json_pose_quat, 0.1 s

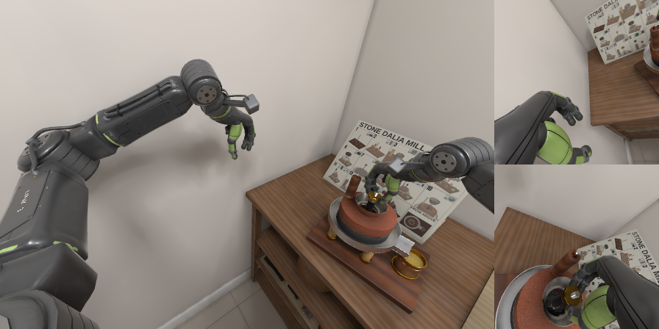R 634 -89 220, 0 0 -100, 83 55 0, 23, tips 14 29 124, 24 68 125, 7 66 124, -10 40 63, -21 40 57. L 516 280 327, -1 0 -100, -100 10 1, 40, tips 15 -19 125, 24 -74 125, 6 -74 125, -10 -40 66, -22 -39 59. Base. Head 28 36. Camera 102 41 621, 72 38 -58, 47 -89 0
{"right": {"position": [0.634, -0.089, 0.220], "rotation": [0.000, 0.472, 0.882, -0.001], "gripper": 0.023, "thumb": [0.014, 0.029, 0.124], "index": [0.024, 0.068, 0.125], "middle": [0.007, 0.066, 0.124], "ring": [-0.010, 0.040, 0.063], "little": [-0.021, 0.040, 0.057]}, "left": {"position": [0.516, 0.280, 0.327], "rotation": [0.001, 0.672, -0.741, -0.004], "gripper": 0.040, "thumb": [0.015, -0.019, 0.125], "index": [0.024, -0.074, 0.125], "middle": [0.006, -0.074, 0.125], "ring": [-0.010, -0.040, 0.066], "little": [-0.022, -0.039, 0.059]}, "base": [0.000, 0.000, 0.000], "head": [0.484, 0.621]}

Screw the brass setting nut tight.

{"right": {"position": [0.635, -0.088, 0.221], "rotation": [0.000, 0.573, 0.819, -0.002], "gripper": 0.008, "thumb": [0.019, 0.061, 0.110], "index": [0.021, 0.050, 0.119], "middle": [0.005, 0.050, 0.118], "ring": [-0.010, 0.040, 0.061], "little": [-0.020, 0.040, 0.055]}, "left": {"rotation": [0.002, 0.672, -0.741, -0.004], "thumb": [0.015, -0.019, 0.124], "little": [-0.021, -0.039, 0.059]}, "base": [0.000, 0.000, 0.001]}
